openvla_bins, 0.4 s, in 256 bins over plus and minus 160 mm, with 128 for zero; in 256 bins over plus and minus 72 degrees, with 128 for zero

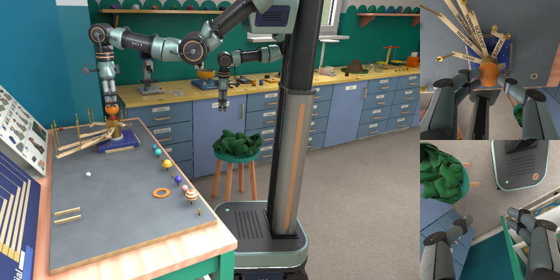R 67 -178 1525, -1 91 42, -10 42 -90, 60, tips 0 -39 146, 12 38 146, -12 38 146. L -366 -142 1083, -1 92 39, -33 -37 87, 28, tips 0 22 145, 12 -23 146, -12 -24 146. Base. Camera 477, 1 -92 -39

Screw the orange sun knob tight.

128 128 128 128 128 128 121 128 128 128 128 128 128 128 128 128 129 128 128 127 209 162 27 128 128 128 128 128 128 128 129 128 128 128 128
